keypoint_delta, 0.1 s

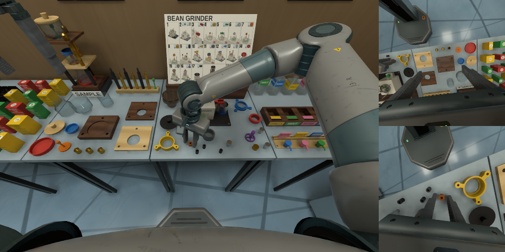R 5 523 316, 0 100 0, -87 0 49, 35. L -411 194 343, 0 100 0, -100 0 -1, 128. Base. Camera 545, 0 79 61, 100 0 0

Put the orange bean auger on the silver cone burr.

R500508500500499500500499500 L500500500 B500500500
